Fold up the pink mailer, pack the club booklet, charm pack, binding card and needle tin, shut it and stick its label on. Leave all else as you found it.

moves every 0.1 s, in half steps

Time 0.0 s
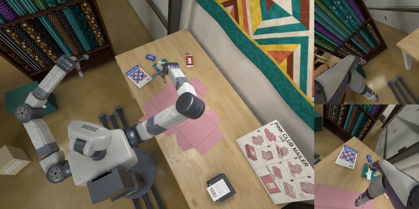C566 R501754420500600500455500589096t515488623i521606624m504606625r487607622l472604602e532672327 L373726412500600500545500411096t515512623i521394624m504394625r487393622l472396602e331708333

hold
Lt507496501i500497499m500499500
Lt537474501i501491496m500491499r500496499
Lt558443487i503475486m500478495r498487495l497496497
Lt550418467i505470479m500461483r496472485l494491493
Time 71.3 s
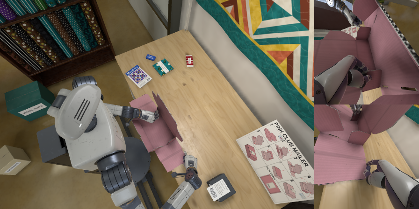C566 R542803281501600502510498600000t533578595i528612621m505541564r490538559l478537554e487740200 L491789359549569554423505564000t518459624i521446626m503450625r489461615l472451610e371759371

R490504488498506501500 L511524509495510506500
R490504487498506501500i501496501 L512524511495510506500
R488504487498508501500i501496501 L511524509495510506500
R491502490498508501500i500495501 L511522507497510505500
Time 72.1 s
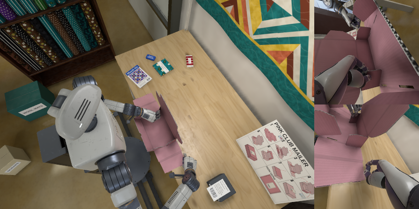C566 R541796279501600502516498599000t533578595i529606623m505541564r490538559l478537554e485737195 L494789360552569549428505569000t517458623i521445626m503449625r490461616l472451610e375759379

R468432497511496501500i500503499 L502522508
R437446494521494500500 L502522508497500505500
R412464494529490497500e428460449
R403474497532490496500e407472458
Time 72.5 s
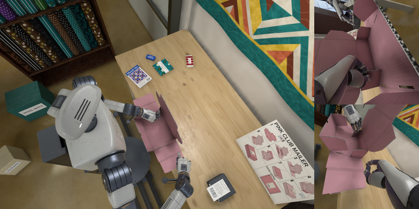C566 R528786278502599516511484598000t533578595i529610621m505541564r490538559l478537554e478728187 L494789360553569549428506569000t517458623i521445626m503449625r490461616l472451610e375759379

R397480499535488498500e392484471
R403482499533490498500
R437490499523494499500
R477498501510498499500
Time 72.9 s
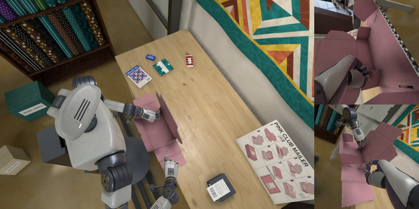C566 R512782278502594534506466594000t533578595i529610621m505541564r490538559l478537554e459726183 L494789360553569549428506569000t517458623i521445626m503449625r489461616l472451610e375759379

R501502502
hold
hold
hold
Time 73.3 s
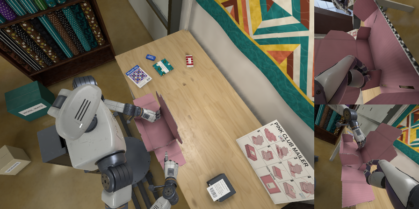C566 R512783278502594534505466594000t533578595i529610621m505541564r490538559l478537554e458726183 L494789360552569549428505569000t517458623i521445626m503449625r490461616l472451610e375759379

R462506518506502500500
R422510533513504500500
R394510541516508499500
R392508542516508497500
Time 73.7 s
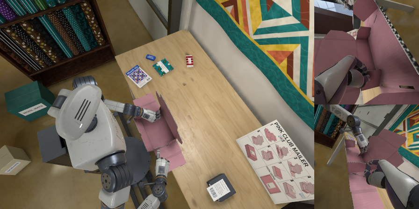C566 R497784284504591542508458590000t533578595i529610621m505541564r490538559l478537554e446727184 L494789360552569549428506569000t517458623i521445626m503449625r490461616l472451610e375759379

R392510544516508497500
R396512543516508499500
R396510543516508499500
R396514543516508499500
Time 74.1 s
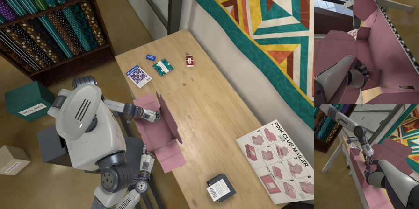C566 R476785292508586551512448585000t533578595i529610621m505541564r490538559l478537554e424726191 L494789360553569549428505569000t517458623i521445626m503449625r490461616l472451610e375759379

R413528537515506500500
R436548530511504501500
R475560520506502500500
R504560513
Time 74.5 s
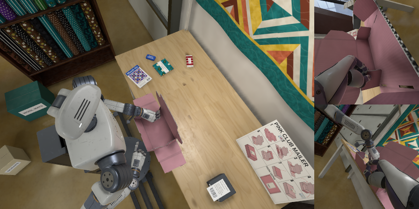C566 R465794297511582557515442580000t533578595i529610621m505541564r490538559l478537554e410727202 L494789360553569549428506569000t517458623i521445626m503449625r489461616l472451610e375759379

R532540515
R544516520
R551502524
R551498524
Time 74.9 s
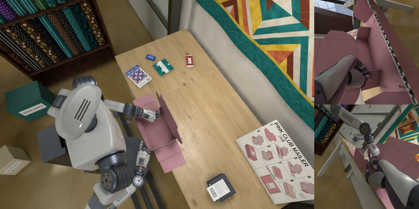C566 R473798301510582557514442580000t533578595i529610621m505541564r490538559l478537554e415735204 L494789360553569549428506569000t517458623i521445626m503449625r489461616l472451610e375759379

R546500521
R536500516
R522500510r500500499
R510500505
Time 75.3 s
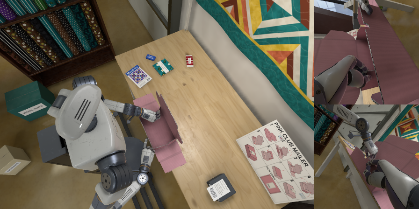C566 R479798303510582556515443581000t533578595i529610621m505541564r490538559l478537554e421739204 L494789360553569549428506569000t517458623i521445626m503449625r489461616l472451610e375759379

hold
R503498501
R496480499
R491458497r501500500e498474473
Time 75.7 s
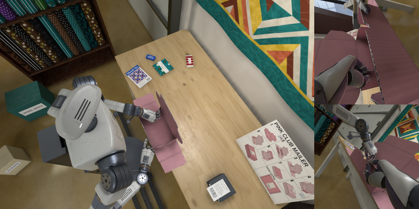C566 R478795303510582557514443581000t533578595i529610621m505541564r490537558l478537554e421739203 L494789360553569549428506569000t517458623i521445626m503449625r490461616l472451610e375759379

R486446494e498464467
R488446489
R508462460498498501500
R532482429496496501500r499500500
